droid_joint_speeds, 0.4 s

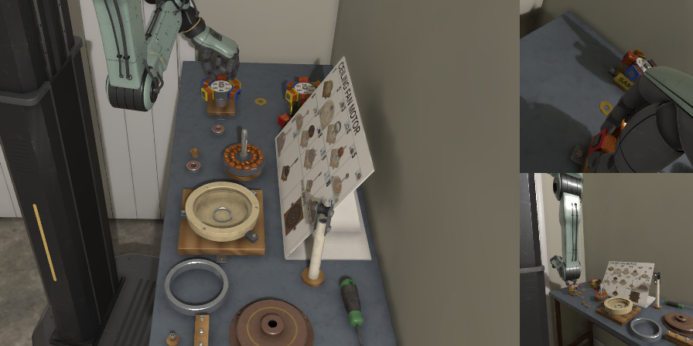R joints -90 0 103 -38 -96 74, 200 414 72, 2 -2 -100, 99 16 1, 14, tips 20 34 148, 20 80 150, 9 54 76, -13 52 68. Torso joints 772. Base. Camera 506 -1028 1019, -9 74 -66, 98 17 5

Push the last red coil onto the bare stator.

[0.00, 0.01, 0.07, -0.01, -0.06, -0.05, 0.85, 0.000, -0.006, -0.001, -0.001, 0.005, 0.000, 0.000, -0.003, 0.017, 0.000, -0.008, 0.017, 0.000, 0.000, 0.000, 0.000]
